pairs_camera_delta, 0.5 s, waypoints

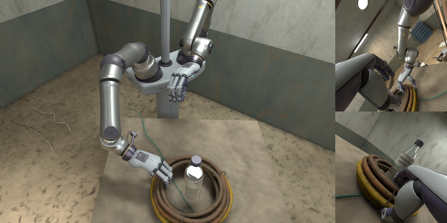R -19 252 897, 41 77 49, 80 -5 -59, 49, tips 17 15 136, 25 80 138, 6 80 138, -15 87 134. L 40 -54 929, -13 98 15, 55 -5 83, 51, tips 16 -18 137, 26 -85 138, 6 -86 138, -15 -86 134. Camera 842, 0 -72 -70

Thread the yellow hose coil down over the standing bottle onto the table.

R: position x=+1 y=+2 z=+2 rotation rx=+0.4 ry=-0.4 rz=+0.4 grip=+3 thumb thumb_x=+0 thumb_y=-2 thumb_z=+0 index index_x=+0 index_y=+2 index_z=+0 middle middle_x=+0 middle_y=+2 middle_z=+0 ring ring_x=+0 ring_y=+2 ring_z=+0 | L: position x=+0 y=+0 z=+0 grip=+1 thumb thumb_x=+0 thumb_y=+0 thumb_z=+0 index index_x=+0 index_y=+0 index_z=+0 ring ring_x=+0 ring_y=+0 ring_z=+0
